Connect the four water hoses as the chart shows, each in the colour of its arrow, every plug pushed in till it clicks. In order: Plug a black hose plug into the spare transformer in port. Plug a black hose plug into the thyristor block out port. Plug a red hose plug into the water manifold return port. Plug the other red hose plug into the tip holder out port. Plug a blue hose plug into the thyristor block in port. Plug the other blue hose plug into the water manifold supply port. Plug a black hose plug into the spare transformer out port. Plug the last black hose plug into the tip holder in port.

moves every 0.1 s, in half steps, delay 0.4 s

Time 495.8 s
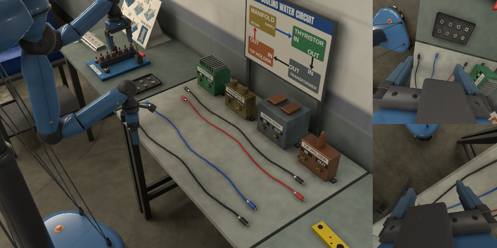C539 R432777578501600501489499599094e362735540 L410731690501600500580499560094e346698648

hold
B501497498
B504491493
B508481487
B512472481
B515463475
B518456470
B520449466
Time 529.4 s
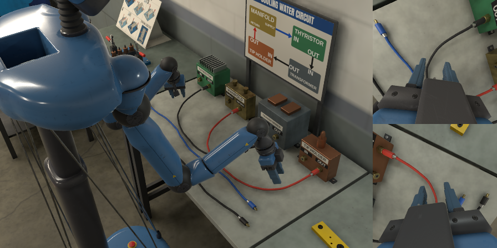C539 R564781510535592485454503411041e477762498 L469781655507593537599491504041e408765592

R453510480503534495500 L425510536499464502500
R452514482505534496500 L427514537498464503500
R453516484502532497500 L430516539497468505500
R460520489500526500500 L443516537497474505500
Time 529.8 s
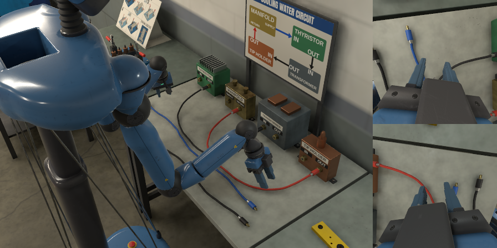C539 R555782506533592479434507425041e468765496 L453783662498592538596491528041e403765591

R471522493500520500500 L459514531497482505500
R485514498500512500500 L479508518498492503500
hold
hold
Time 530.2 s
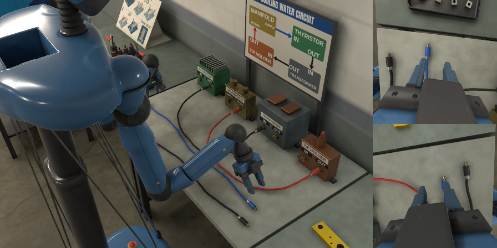C539 R545786502530592474419510443041e460766493 L438786671487593534586494550041e402765593

hold
R498516499500500504500 L500518496
R498536499497498508500 L497536493497500501500
R498548499496498510500 L497546493496500502500
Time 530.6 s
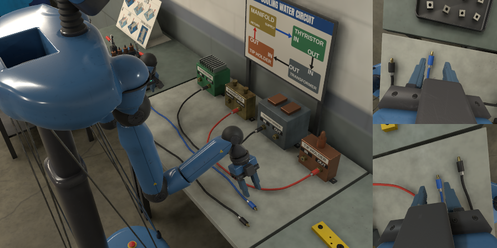C539 R543788502529592472416510447041e458766493 L436787673484593532584496553041e402765594

R497552498496500510500 L499552494495502504500
R498548499496500510500 L499550497
R498540499 L499542497499502502500
R498530499501500503500 L498532499
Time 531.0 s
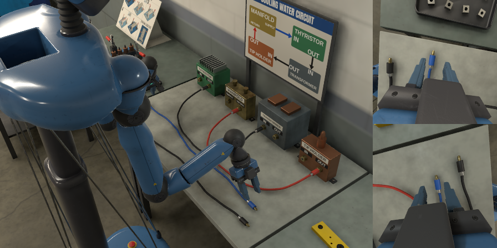C539 R543794502524593471416505446041e458766493 L435794672483594531584497553041e401766592

R498522499 L498522499
R500510500
L500502500
hold
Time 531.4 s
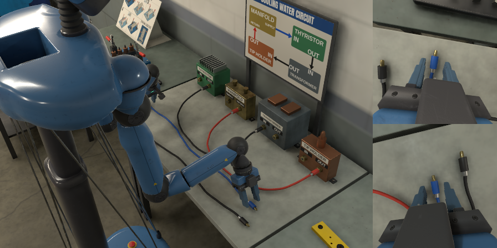C539 R543804502520593469416500446041e458766493 L435804671482594530585500552041e400766591

hold
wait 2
L500498500
hold
hold
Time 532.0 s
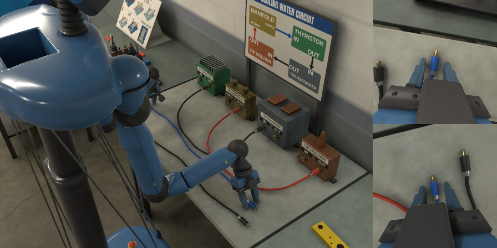C539 R543805502520593470416500446041e458766492 L435805671482594530585500552041e400766590

hold
R500500500500500500460 L499498502500500500460
R500500500500500500460 L499498502500500500460
R500498500500500500460 L500500500500500500460
hold
R500500500500500500465 L498500499500500500468
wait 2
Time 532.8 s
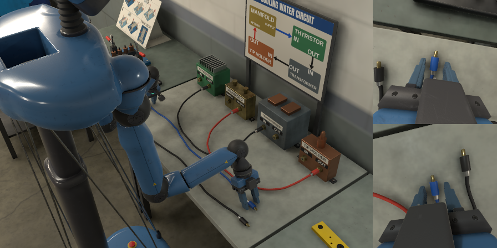C539 R543805502520593470416500446027e458766492 L435805672482594530585500552024e400766591

hold
R502488501 L502488501
R504466505500500496500 L504470500
R512442515503498492500 L511450505
R523426531505494489500 L522434514500502500500
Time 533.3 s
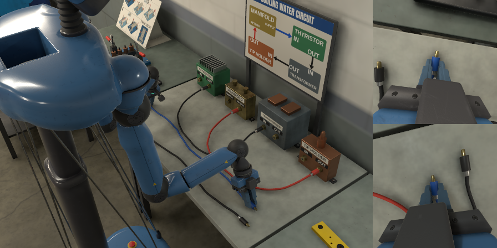C539 R543805502520593469416500446016e458766492 L435805671482594530585500552016e400766590

R529426551506488487500 L529434521500510500500
R533436568505480489500 L532450520500520500500
R531448581504474490500 L533464519499526502500
R524458589503470495500 L531470518499530502500
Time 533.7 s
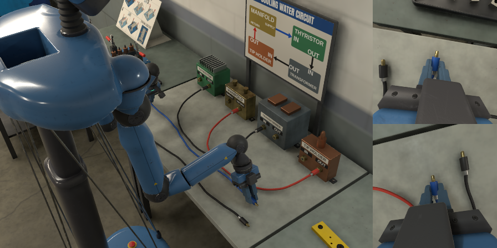C539 R545796504524593471416505445016e461766494 L437797672482594530585499552016e403765594

R517468593502468497500 L530474519501530503500
R510474596504470498500 L531476518501530503500
R505480598504470498500 L531478518499530502500
R501484600503470499500 L533480519499530502500
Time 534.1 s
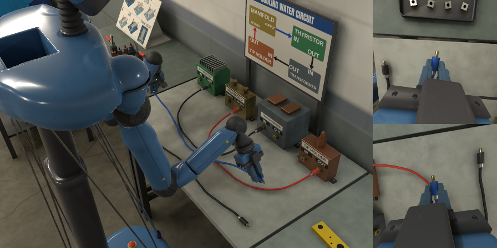C539 R552782520536591479427513433016e469764500 L444786677487594532593500537016e408763600

R495486601502470501500 L533482519499528502500
R489490600499468502500 L536484518499528502500
R483494598499468502500 L536484518501530503500
R480498599501470503500 L536484518501530503500
